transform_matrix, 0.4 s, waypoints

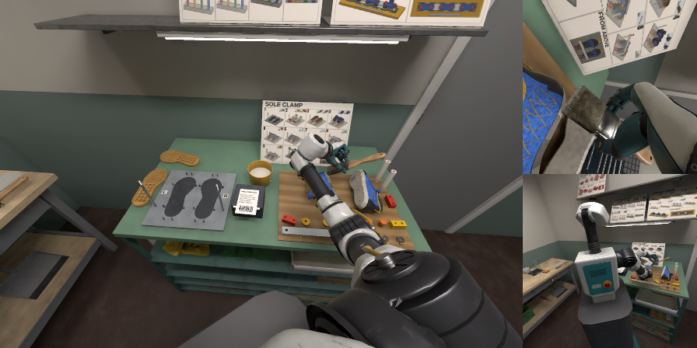R 396 -625 136, -57 -51 -65, 67 -75 0, 45, tips 16 16 124, 23 76 126, 6 76 125, -10 43 56, -22 42 51. Base. Head -30 45. Camera 65 -46 670, 61 -35 -71, -50 -87 0
matrix: 0.481 0.667 -0.569 0.396 0.432 -0.745 -0.508 -0.625 -0.763 -0.001 -0.647 0.136; gripper: 0.045; thumb: 0.016 0.016 0.124; index: 0.023 0.076 0.126; middle: 0.006 0.076 0.125; ring: -0.010 0.043 0.056; little: -0.022 0.042 0.051
base: 0.000 0.000 0.000
head: -0.524 0.785

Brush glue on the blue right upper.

matrix: 0.479 0.666 -0.572 0.375 0.431 -0.746 -0.508 -0.616 -0.765 -0.003 -0.645 0.132; gripper: 0.030; thumb: 0.017 0.047 0.116; index: 0.021 0.060 0.123; middle: 0.006 0.061 0.120; little: -0.021 0.042 0.051
head: -0.522 0.784
